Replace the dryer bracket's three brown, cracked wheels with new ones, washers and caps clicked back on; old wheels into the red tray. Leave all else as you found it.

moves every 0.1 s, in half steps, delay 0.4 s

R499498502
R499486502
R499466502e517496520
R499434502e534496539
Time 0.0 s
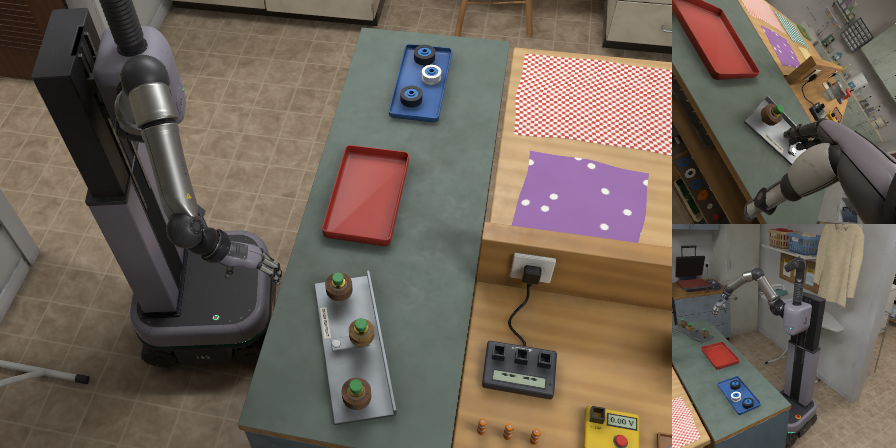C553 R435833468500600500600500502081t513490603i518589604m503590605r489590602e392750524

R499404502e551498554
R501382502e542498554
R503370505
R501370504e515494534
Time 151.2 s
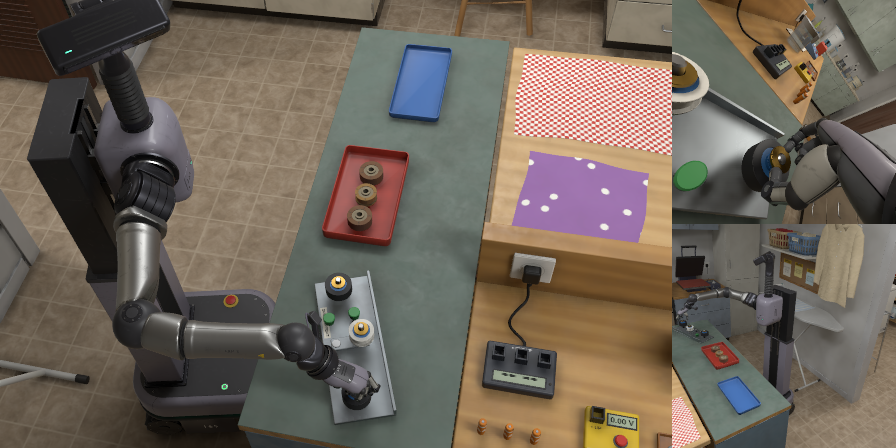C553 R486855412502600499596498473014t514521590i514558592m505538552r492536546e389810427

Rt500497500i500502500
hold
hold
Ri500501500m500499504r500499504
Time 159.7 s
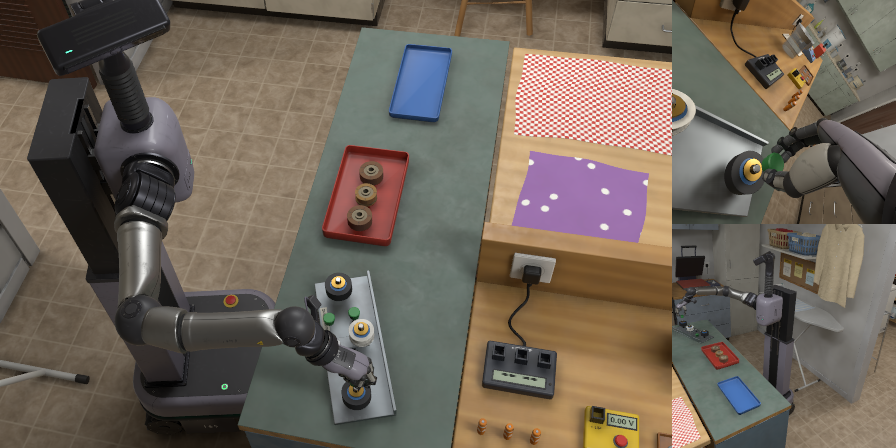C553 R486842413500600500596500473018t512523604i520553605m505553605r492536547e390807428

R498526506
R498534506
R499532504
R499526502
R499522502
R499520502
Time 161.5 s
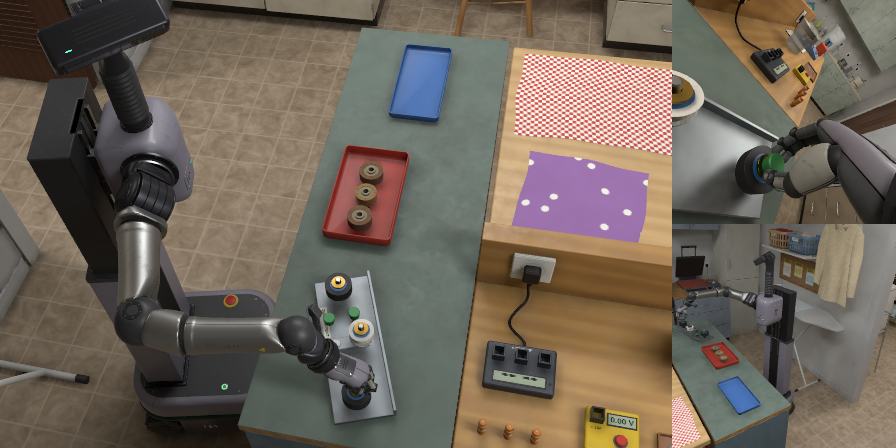C553 R486850413500600500596500473018t512523604i520553605m505553604r492536547e390808428

Rt502517495i499491497m500493497
Rt501509498i499495499m500496499
Rt500499500i499500500m500500499
Rt500498500i499502500m500501500
Rt500497500i500503500m500503500
Rt500497500i500504500m500504500
Rt500497500i500504500m500504500
Rt500499500i500504500m500504500r500499503
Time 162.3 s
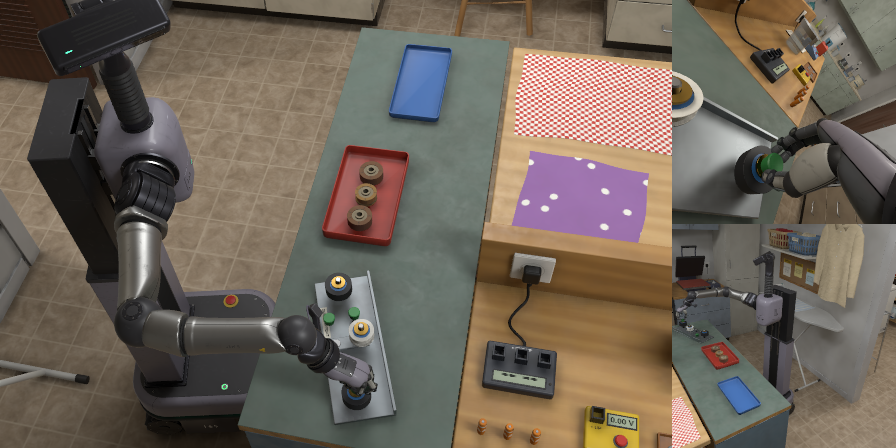C553 R486849413500600500596500473019t513522605i520553606m505553605r492536547e390808428

Rr500498505
Rr500498505
Rm500501500r500499505
hold
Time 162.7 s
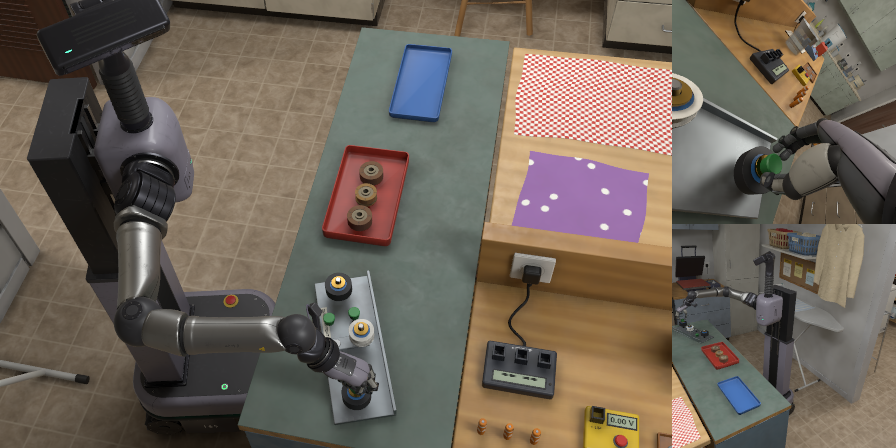C553 R486849413500600500596500473026t513518605i520557606m505557605r492536547e390808428

hold
R499476502r500500501
R498452506r500500501
R495422517
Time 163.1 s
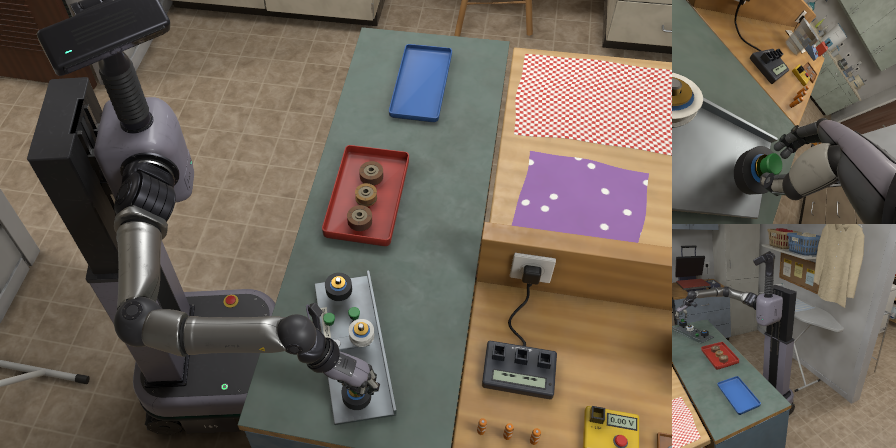C553 R486849413500600500596500473030t513518605i520560606m505560605r492534553e390808428

R489412536t500498500i500502500m500502500
R478440567500498500500
R467482597500496500500i500502500
R460520615500494500500
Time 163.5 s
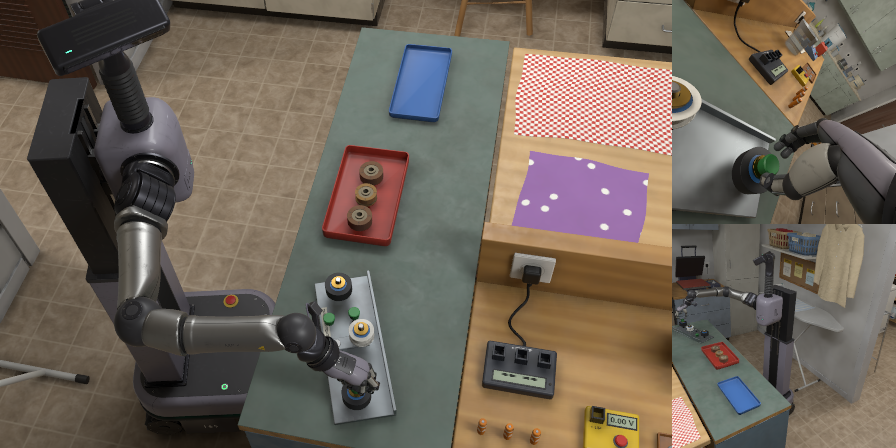C553 R486847413500600500596500473030t513518605i520560606m505561605r492534555e390808428

R458538623500494500500
R459544626500494500500
R460548624500494500500
R461548620500494500500
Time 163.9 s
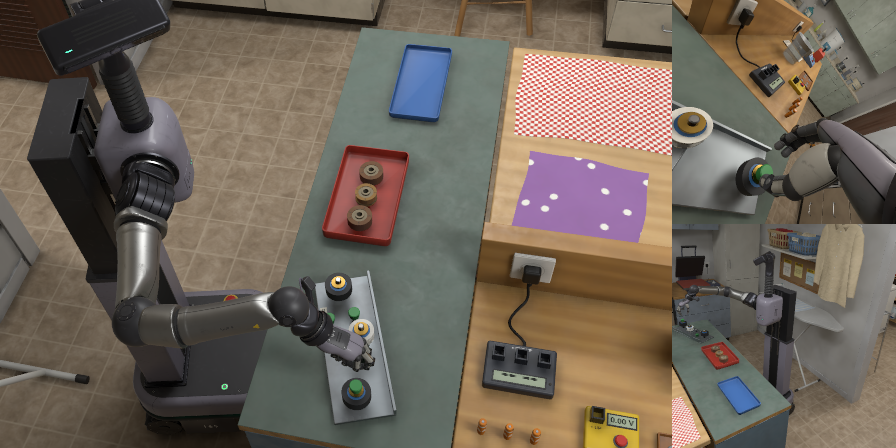C553 R484836420500600500596500474033t512516605i520562606m505562605r492534555e388809427

R463548612502494501500
R471544585
R481538557
R492526529
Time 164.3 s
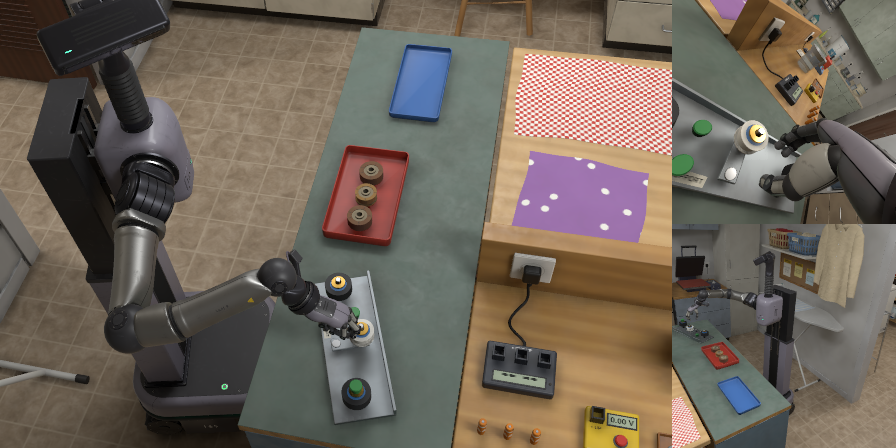C553 R477843442500600499597499477034t512516605i520562606m505563605r492534555e383814427

R496514513
hold
hold
hold
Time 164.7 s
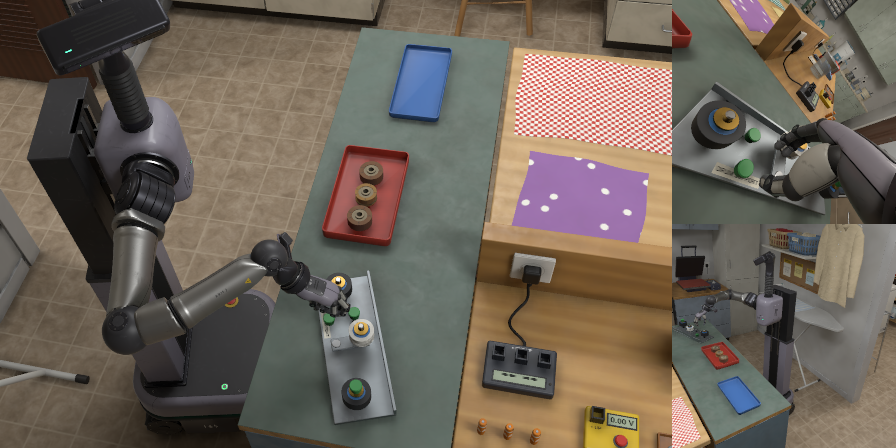C553 R472849456500600500598500479034t512516605i520562606m505563605r492534555e382816427

R501514502
R501532502
R499548502
R499554502
R499544502
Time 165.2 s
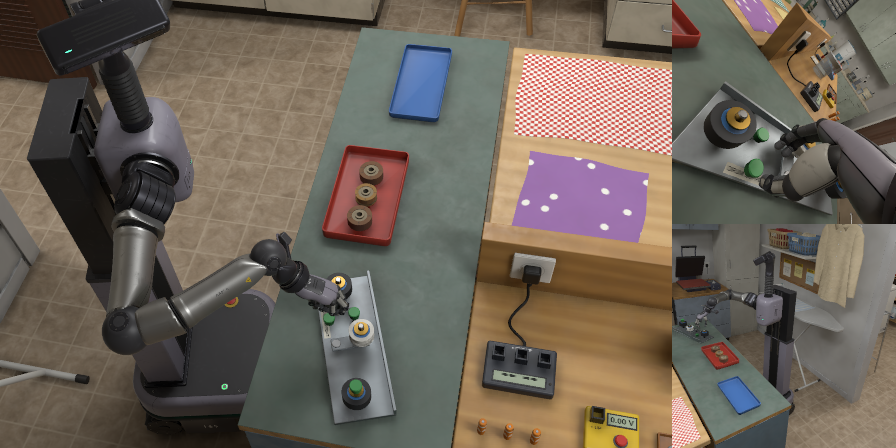C553 R471852458500600500598500480034t512516605i520562606m505563605r492534555e382816427

R499532502
R499516502
R499508502
hold
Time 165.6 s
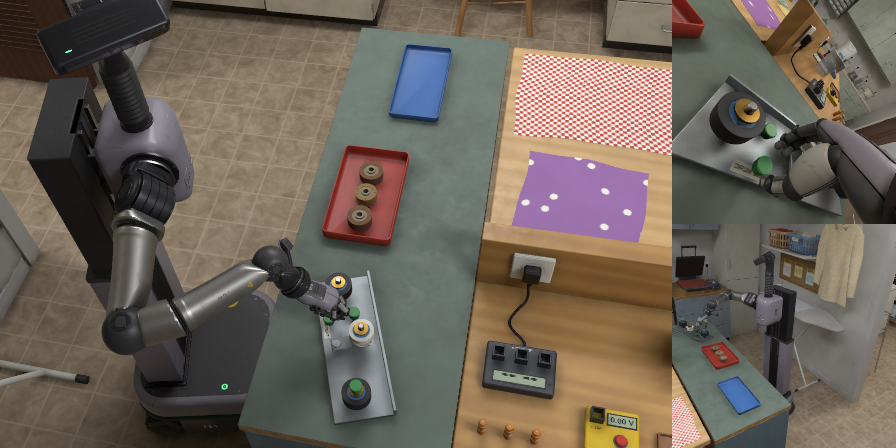C553 R471858458500600500598500480034t512516605i520562606m505563605r492534555e382816427

Rt500505500i500495500m500496500
Rt500506500i500494500m500490500
Ri500494500m500493500
Rt500505500i500493500m500495500
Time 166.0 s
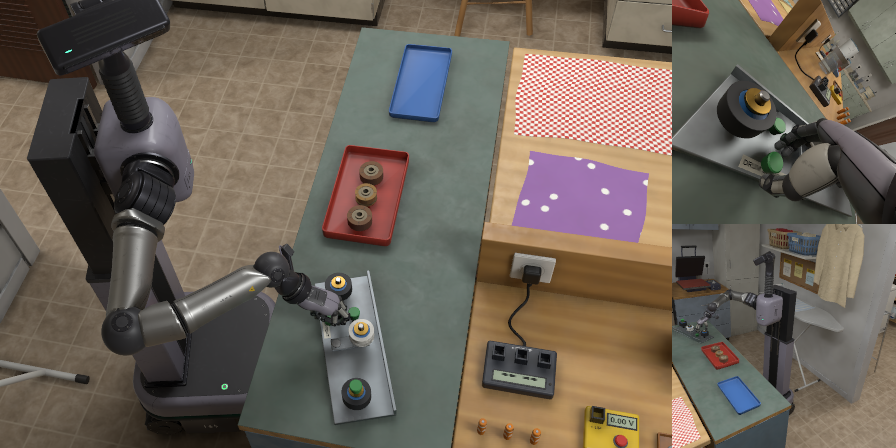C553 R471863458500600500598500480034t512516605i520562606m505563605r492534555e381816427

Rt500504500m500497500
Rt501506499i499497499m500497499
Rt501514496i499494497m500494497r500500498
Rt502518494i499492497m499492496
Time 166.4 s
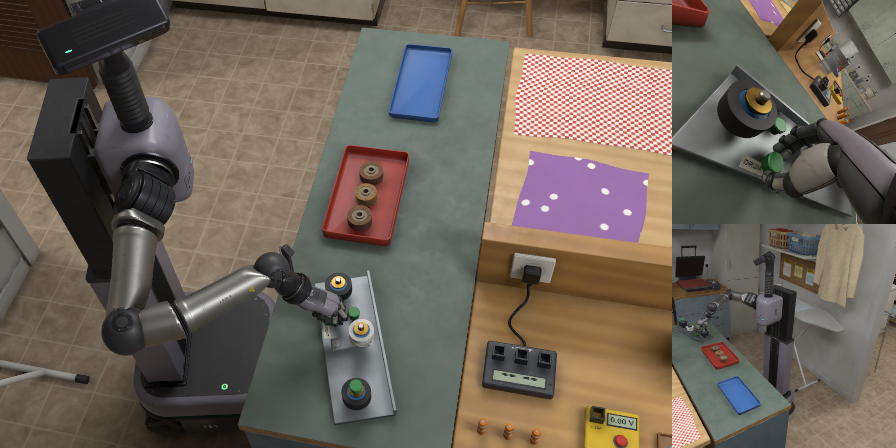C553 R471863458500600500598500480024t512520605i520558606m505556605r492534555e381816427

Rt502516495r500500497
Rt502517494
Ri498491497m500492497r500500498
Rr500500498
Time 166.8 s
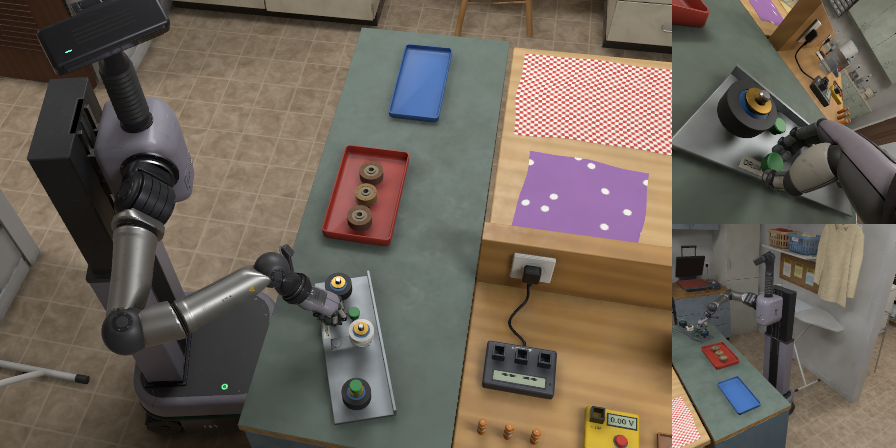C553 R471863458500600500598500480019t513522605i520554605m505554605r492534555e381816427

hold
Rr500500498
hold
R499488502r500500498
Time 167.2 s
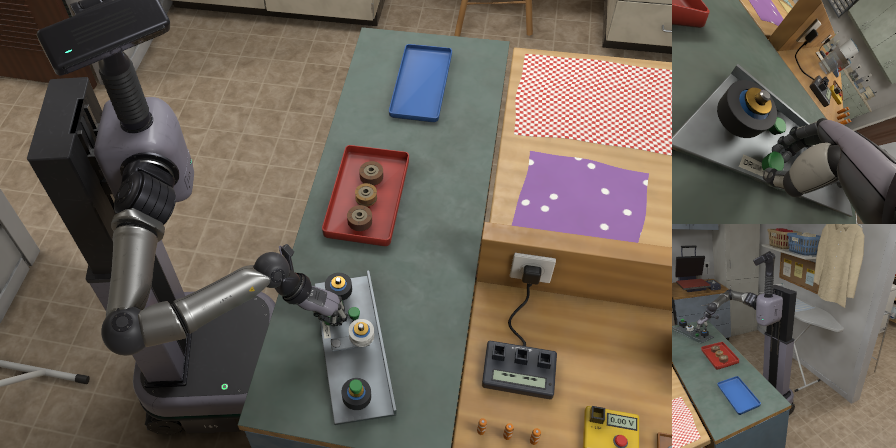C553 R471863458500600500598500480018t513524604i520555605m504554605r492534552e381816427

R499472502
R504446499
R512418493r500501499
R531404480500504500500
R553404461500506500500
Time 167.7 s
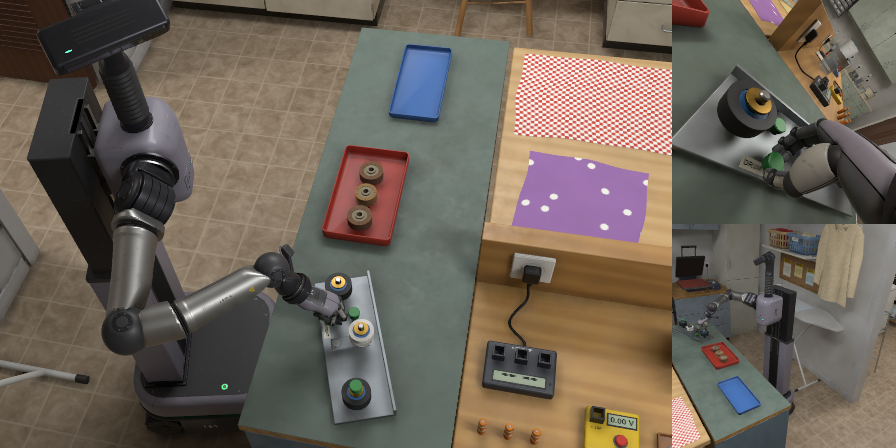C553 R471863458500600500598500480018t513524604i520554605m505554605r492534549e381816427

R570418447500508500500
R578430441500510500500t501517494r500501499
R572448448
R556470460498506499500
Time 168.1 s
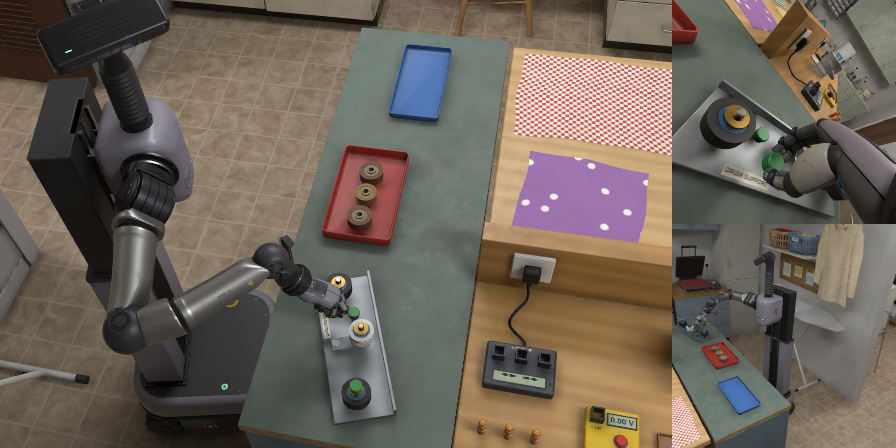C553 R473852457500600500598500479018t513524604i520554605m505554605r492534548e383815427

R534490477498504499500
R516498488
hold
hold
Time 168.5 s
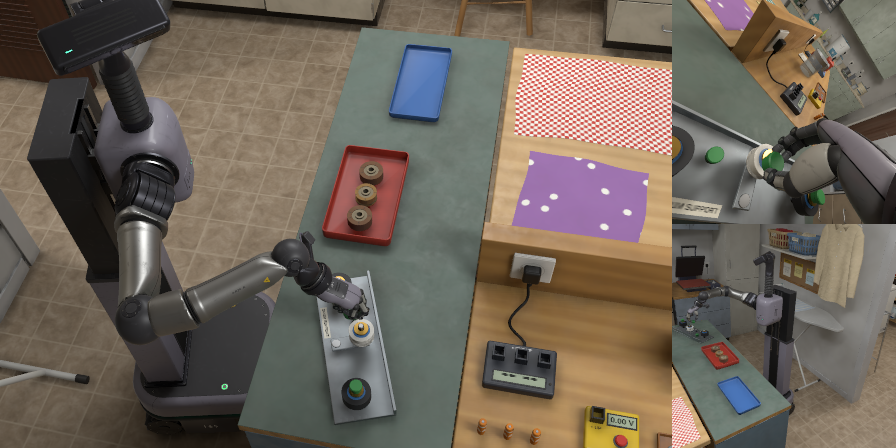C553 R485840448500600500597500475018t512524604i520554605m505554605r492535547e392805428

hold
R499514504
R498528506t502519494i499490497m500490496r500501500
R498536506
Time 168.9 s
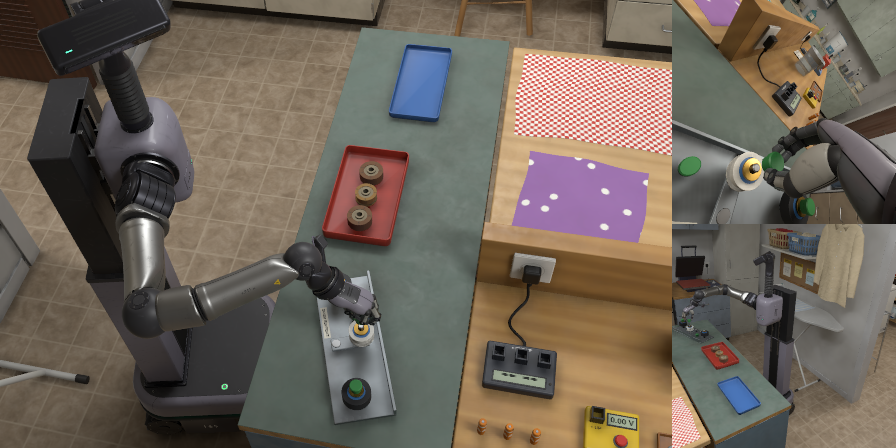C553 R489838445500600500596500473018t512524604i520554605m505554605r492536547e395802429

R499532504
R499528504i498490497
R499522504
R499520502
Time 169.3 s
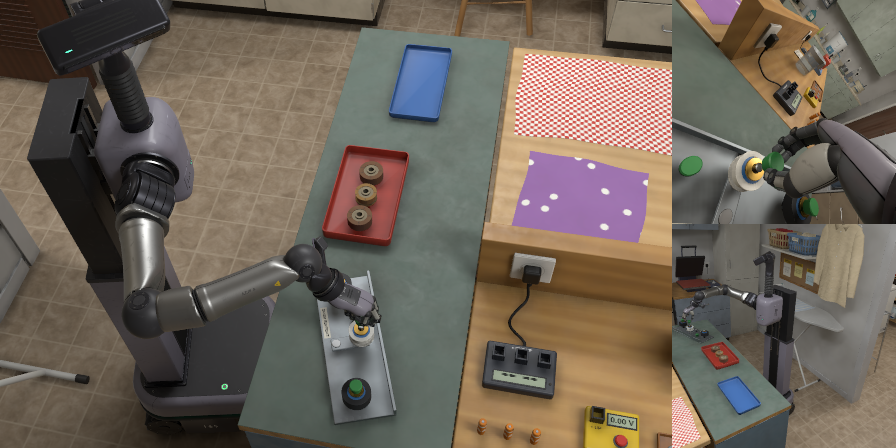C553 R489841445500600500596500473018t512524604i520554605m505554605r492536547e395803429

R499520502
R499520502
R498522501
R499516502
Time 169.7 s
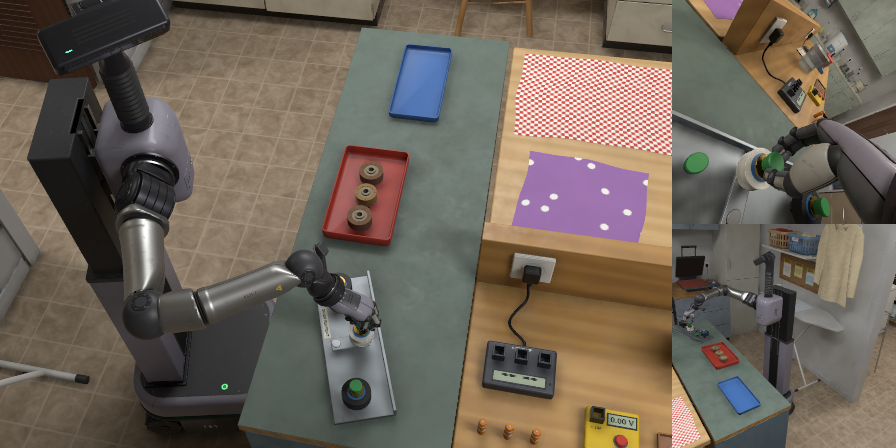C553 R489845445500600500596500473018t512524604i520554605m505554605r492536547e394804428

R499506502
R499498502
R499492502
hold
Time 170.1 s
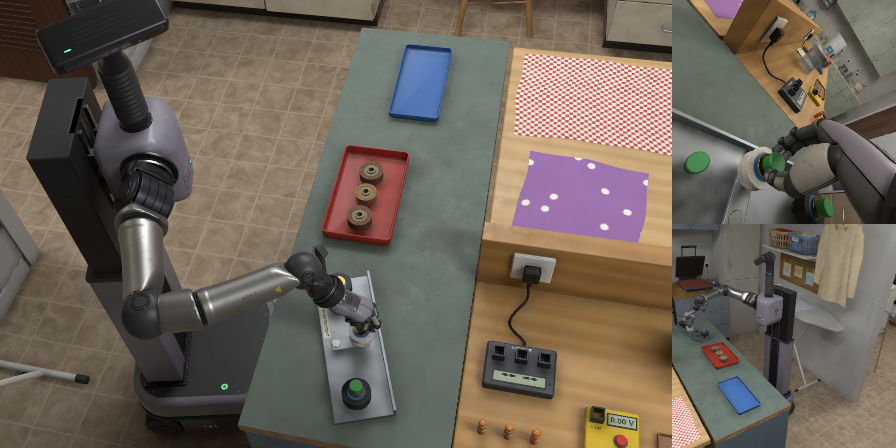C553 R489847445501600499596499473017t512524604i520554605m505553604r492536547e394804428

R499494502
hold
hold
Rt501510498i499495499m500495499
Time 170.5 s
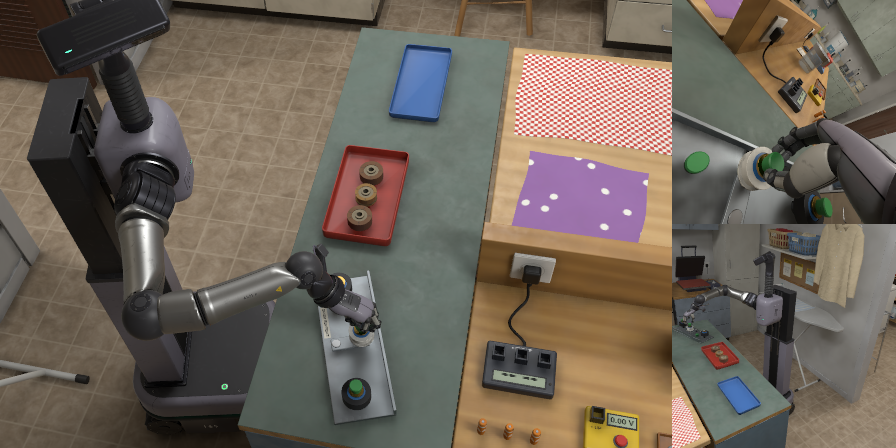C553 R489847445500600500596500473018t512523604i520554605m505553605r492536547e394804428

Rt500501500i500499500m500499500
Rt500499500i500501500m500501500
Rt500498500i500503500m500503500
Rt500497499i500504499m500504499
Rt500497500i500504500
Ri500503500m500503500r500499501
Rr500499504
Rt501500500i500501500m500502500r500499504
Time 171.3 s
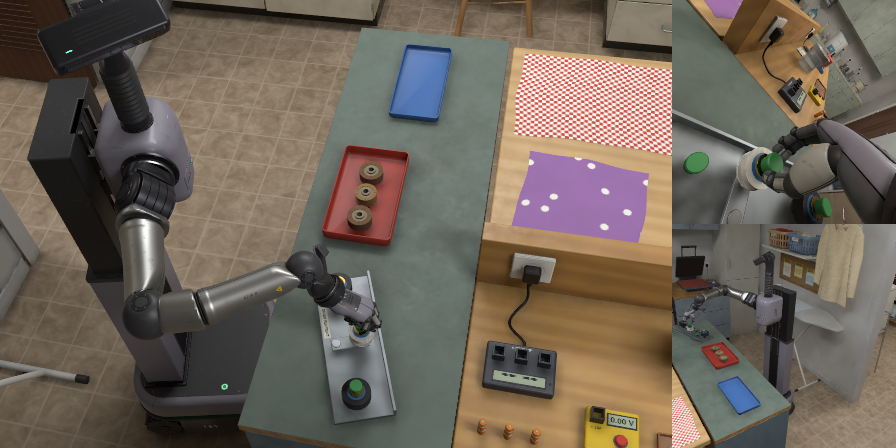C553 R489846445500600500596500473023t512521604i520556605m505556605r492536547e394804428

Rt501500500i500501500m500501500r500499505
Rm500501500r500499504
Rr500499504
hold
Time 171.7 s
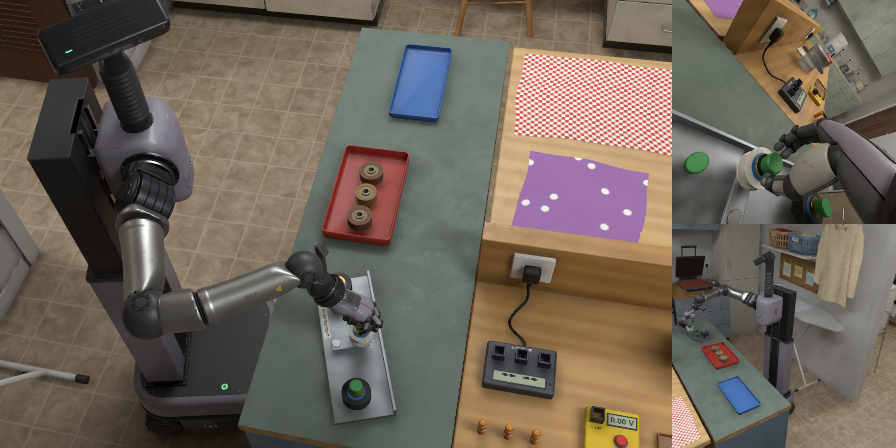C553 R489846445500600500596500473029t512518604i520560605m505559605r492535549e394804428

hold
R499480502
R499458504
R497430510500496500500
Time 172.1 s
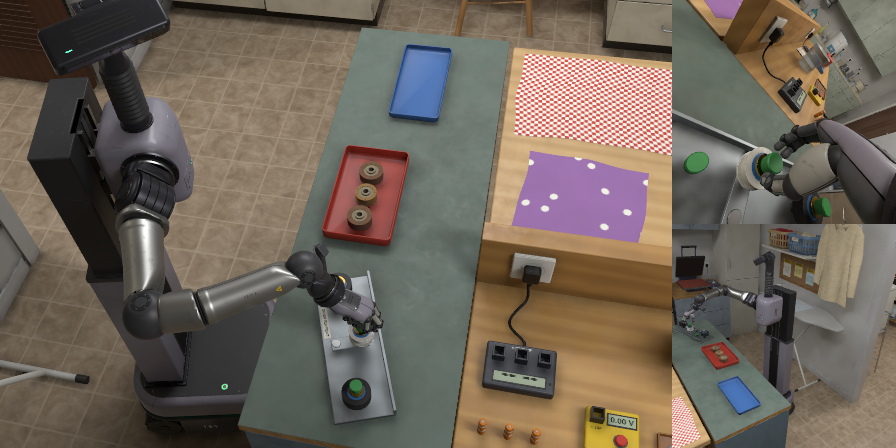C553 R489846445500600500596500473030t512518604i520561605m505560605r492534554e394804428

R494422519500492500500t500498500i500502500m500502500
R491452537500484500500
R487496552500476500500
R484534562500472500500
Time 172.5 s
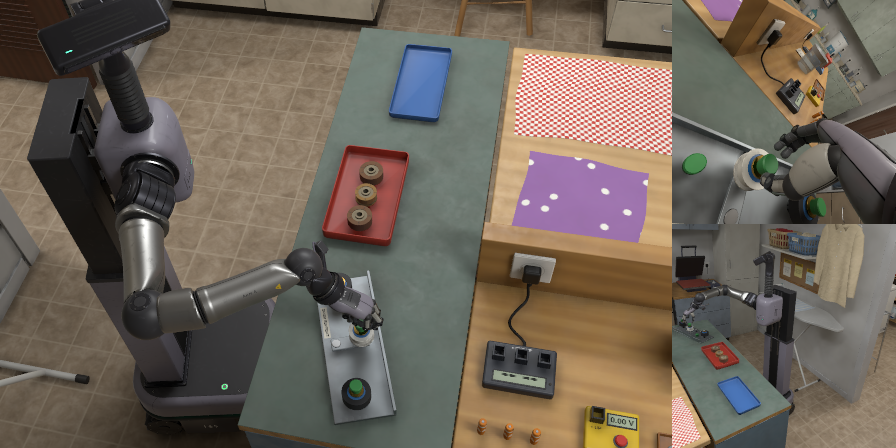C553 R489842445500600500596500473030t512518604i520561605m505560605r492534555e394804428

R483556564500470500500
R484564560500472500500
R487570552500476500500
R492564535500484500500
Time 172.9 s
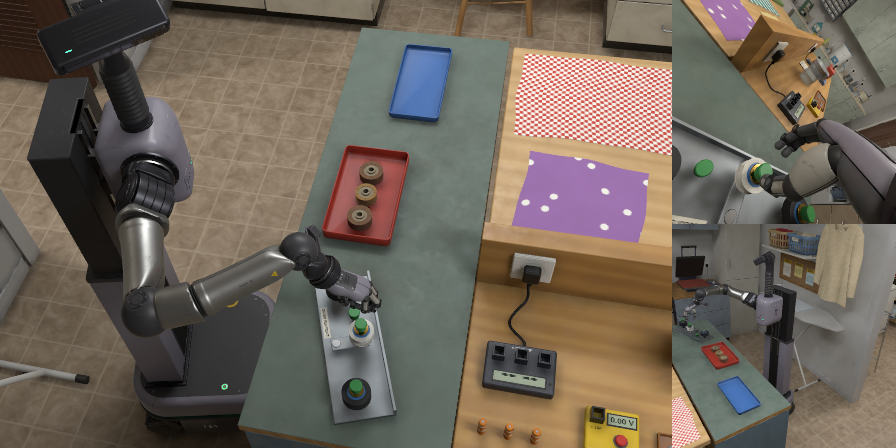C553 R488836451500600500598500482033t512516604i520562605m505562605r492534555e395802429

R494552519
R497530510
R499514504
hold
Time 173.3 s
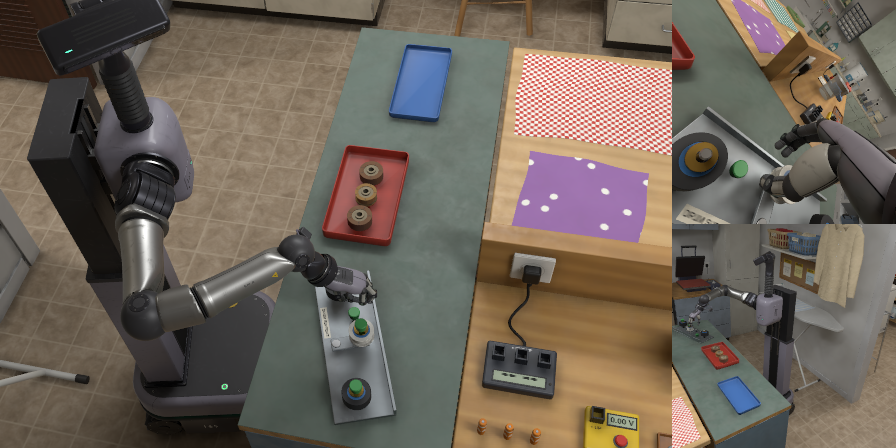C553 R485847460500600499600500497034t512516604i520562605m505562605r492534555e394804428

hold
hold
R499516502
R498532501
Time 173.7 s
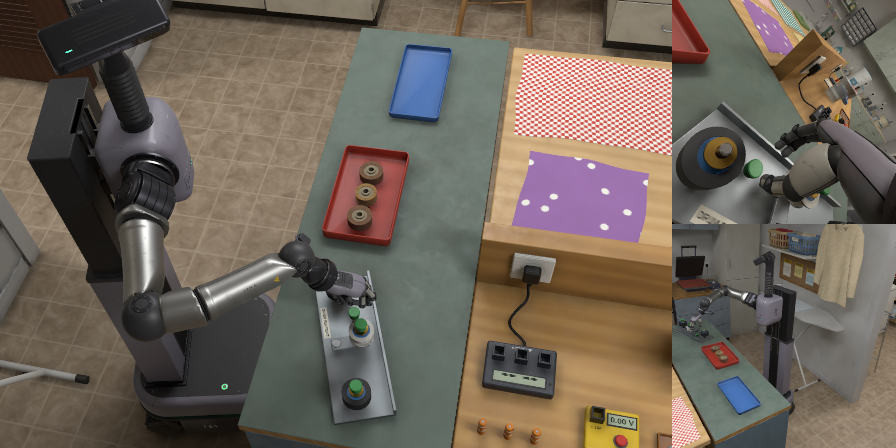C553 R485852462500600500600500500034t512516604i520562605m505562605r492534555e394805428

R497548503
R497552503
R499546502
R499532502
R499518502
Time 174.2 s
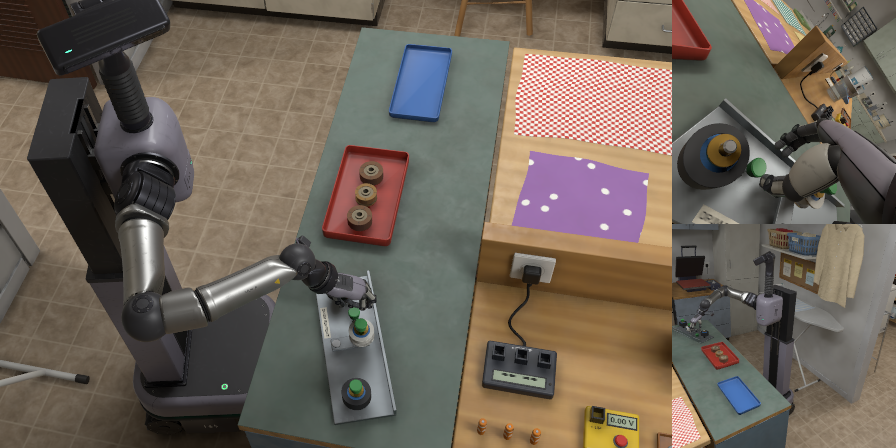C553 R485854462500600500600500500034t512516604i520562605m505562605r492534555e394805428

hold
hold
Rt500504500i500496500m500496500
Rt500508500i500492500m500492500
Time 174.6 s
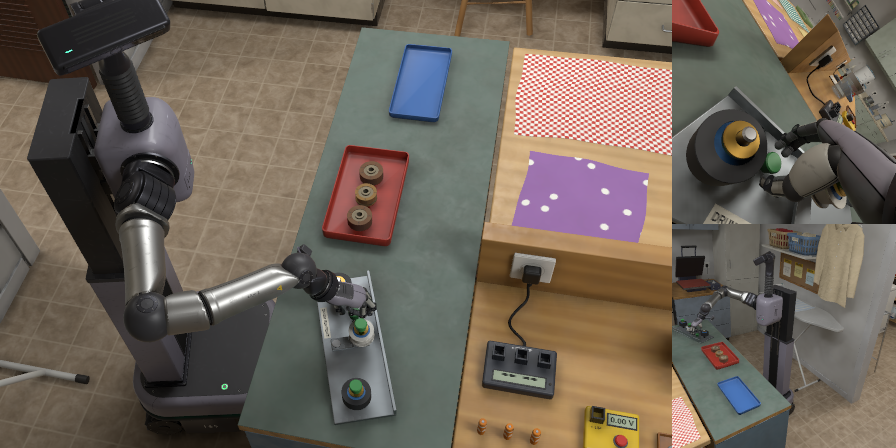C553 R485862462500600500600500500034t512516604i520562605m505562605r492534555e395806428

Rt501506500i500497500m500498500
Rt500502500i500498500m500498500
Rt500503500i500495500m500495500
Rt500503500i500495500m500495500
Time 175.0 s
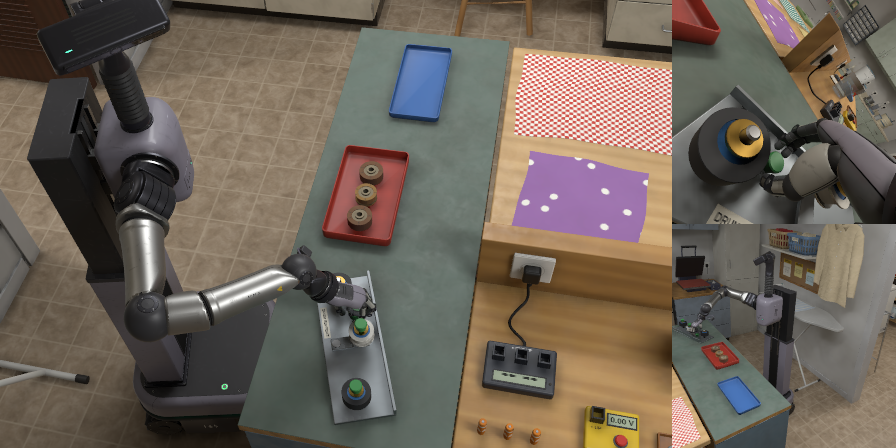C553 R484863462500600500600500500030t512518604i520560605m505560605r492534555e395806428

Rt500499500i500497500m500498500
Rt501508498i499498499m500498499r500500499
Rt502516495i499494498m500495497r500500497
Rt502521493i498492497m500493496
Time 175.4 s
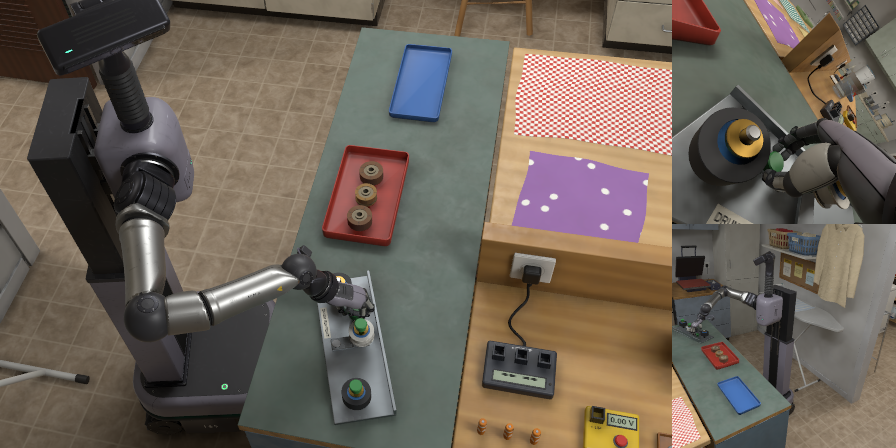C553 R484863462500600500600500500021t513522604i520555606m505555605r492534555e395806428

Rt502518494
Rt501519494i498490497m499491497r500500498
Rr500500498
Rr500500498
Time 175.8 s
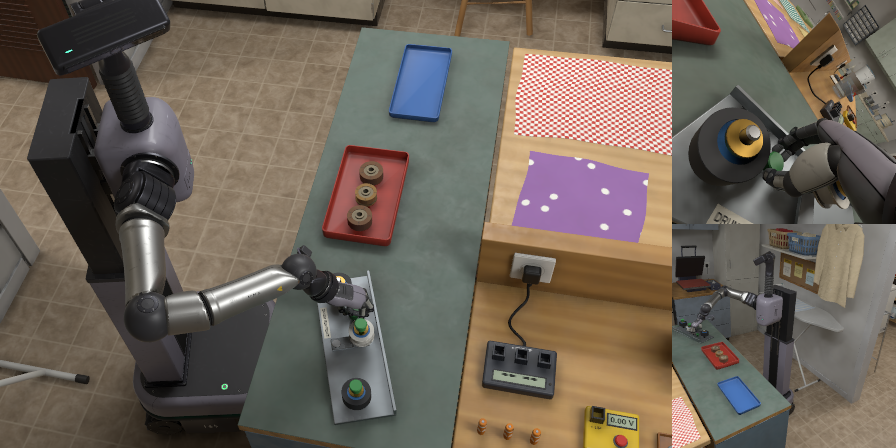C553 R484863462500600500600500500018t513524604i520555605m505555605r492534553e395806428

Rt502518494r500500498
hold
Rr500501498
R499488502
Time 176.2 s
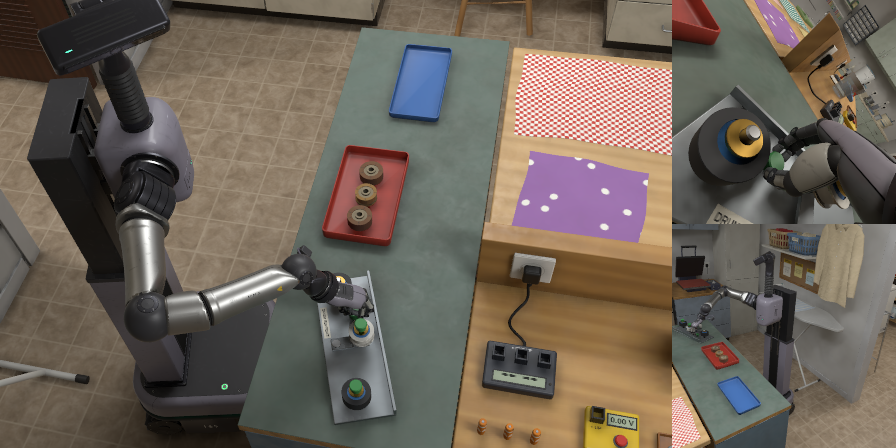C553 R484863462500600500600500500018t513525604i519555605m505555605r492534551e395806428

R499468502
R499436504t501518494r500501499
R498404508500502500500
R490394520500510500500
R479406537500522500500
R469430556500532500500
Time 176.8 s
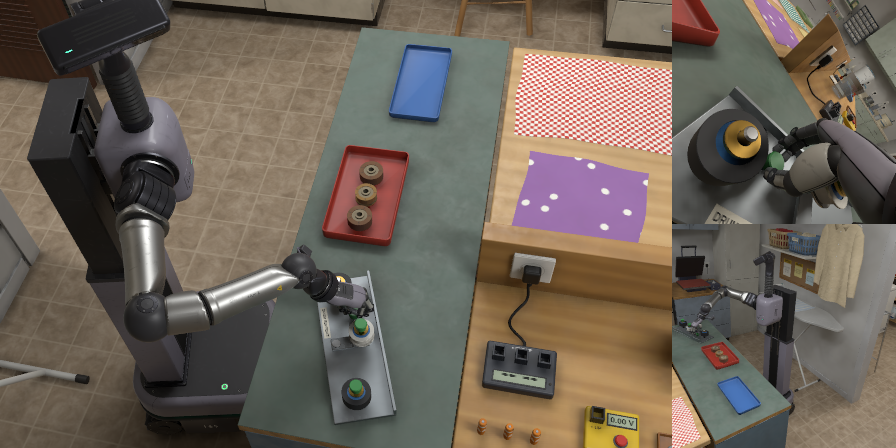C553 R484861462500600500600500500018t513525604i519555605m505555605r492535548e395806428

R463452562500536500500
R467472557500534500500
R474492545500526500500
R485502529500516500500
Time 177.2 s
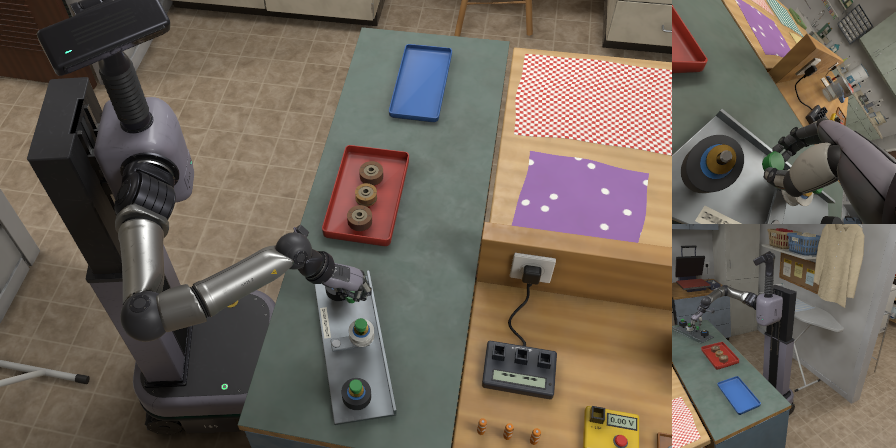C553 R484848463500600500600500497018t512525604i519555605m505555605r492536547e394804428

hold
R498502508
hold
hold
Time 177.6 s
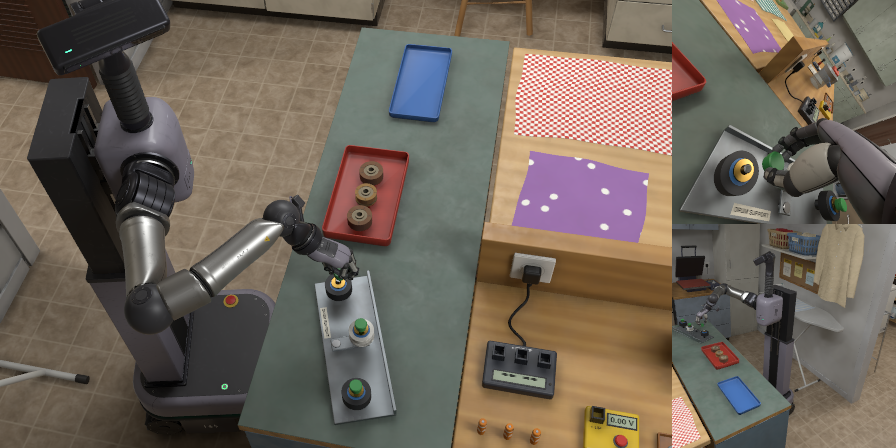C553 R478840473501600500597499476018t512525604i519555605m505555605r492536547e397800429

R497514503
R496528505e499514498
R496536505t501519493i499489496m500490496e499514498
R499534504e501516498
R499528502e502508501
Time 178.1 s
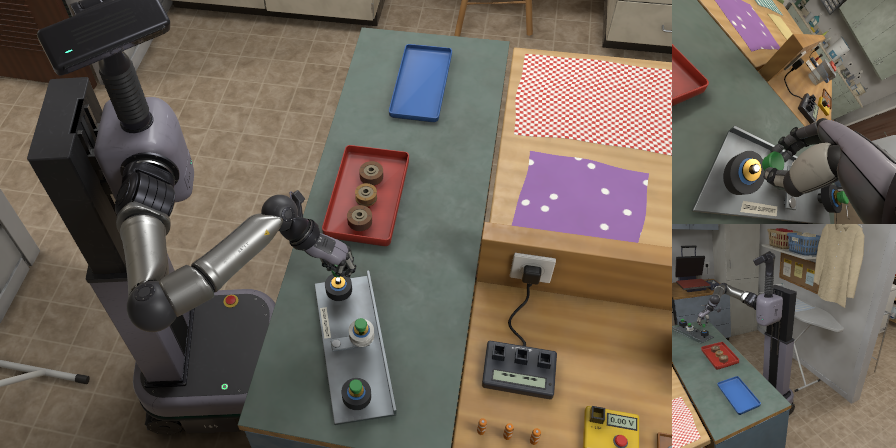C553 R477841475500600500596500473018t512525604i519555605m505555605r492536547e398799430

R499524502e502506501
R499522502t502520493
R499522502
R499520502
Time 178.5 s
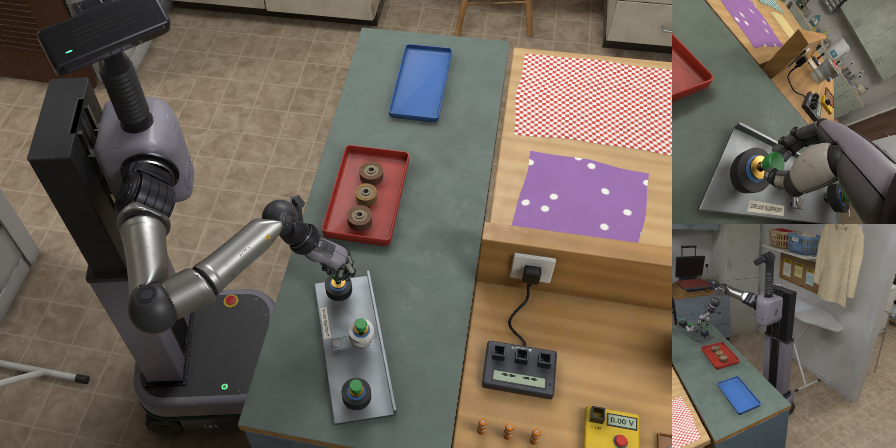C553 R477846475500600500596500473017t512525604i520554605m505555605r492536547e398801430

R499522502
R499516502
R498506501
R499498502
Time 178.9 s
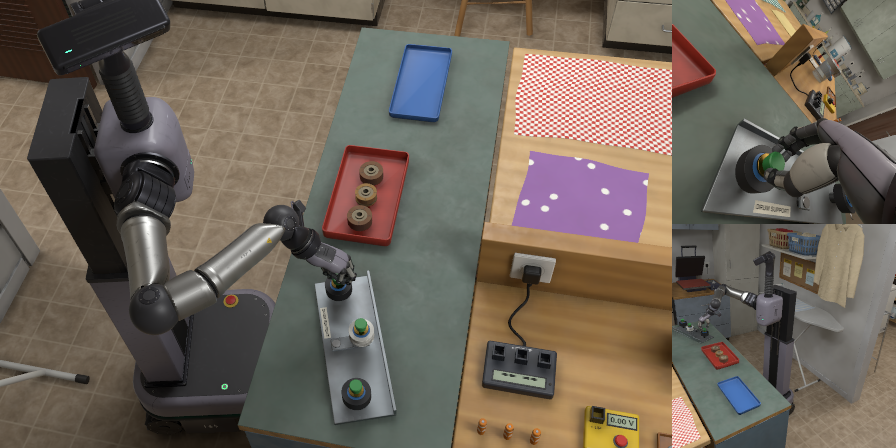C553 R477849475501600500596499473017t512525604i520554605m505555605r492536547e398801429

R499492502
hold
hold
hold
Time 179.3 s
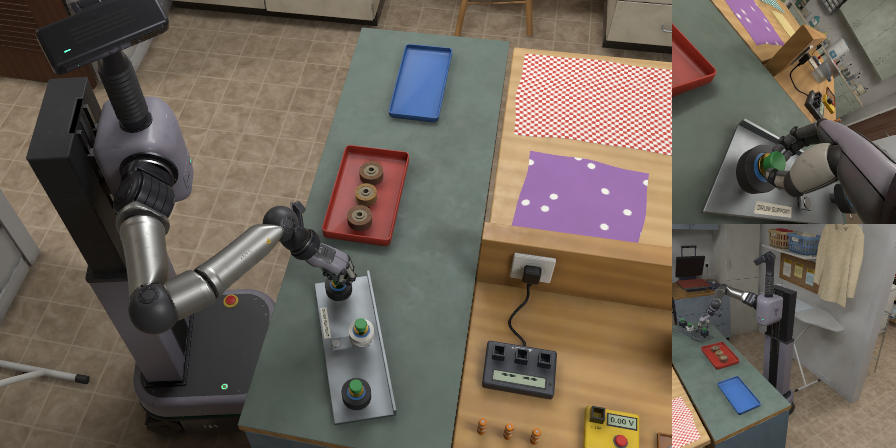C553 R477850475501600500596498473017t512525604i520554605m505555604r492536547e398801429

Rt502516495i499492498m500492497
Rt501505499i500497499m500497499
Rt500499500i500501500m500501500
Rt500498500i500502500m500502500
Rt500497500i500503500m500503500
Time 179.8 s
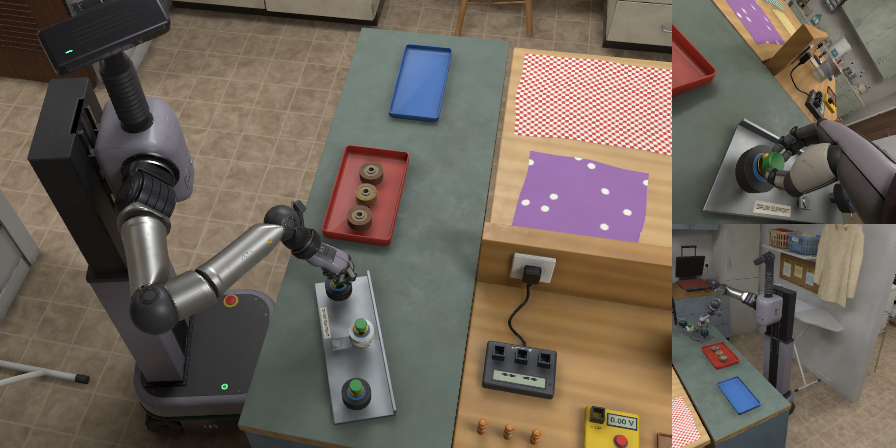C553 R477849475500600500596500473018t512524604i520555605m505555605r492536547e398801429

Rt500497500i500503500m500503500
R499498502
R499498502t500497500r500499503
Rt501498500i500501500m500501500r500499504
Rr500499505
Rm501501500r500499505
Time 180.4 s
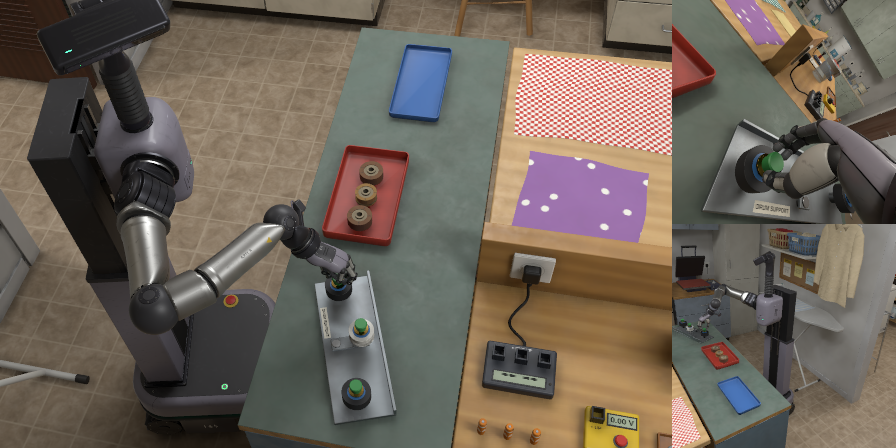C553 R477849475501600500596499473025t512521604i520558605m505558605r492536547e398801429

Ri499501500
hold
Rr500500501
hold
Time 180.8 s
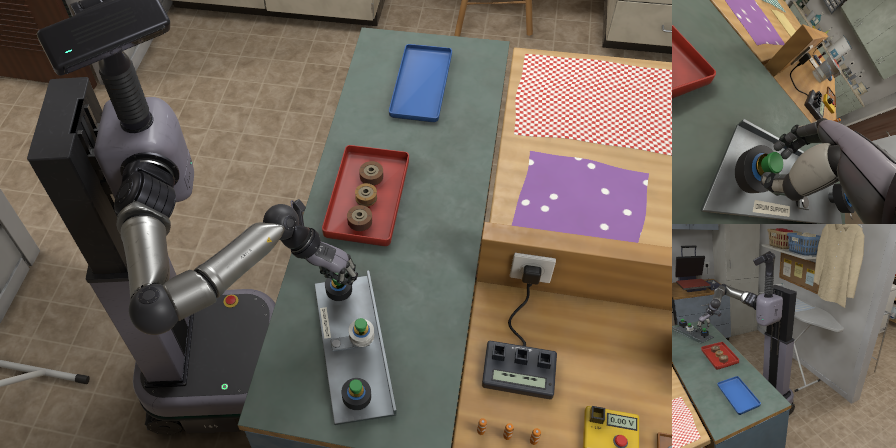C553 R477849475500600500596500473029t512519604i520560605m505560605r492535552e398801429

R499490502
R499472502
R498444501t500491500i500509500m500509500
R495416503t500489500i500510500m500510500
R484400506
R468398509
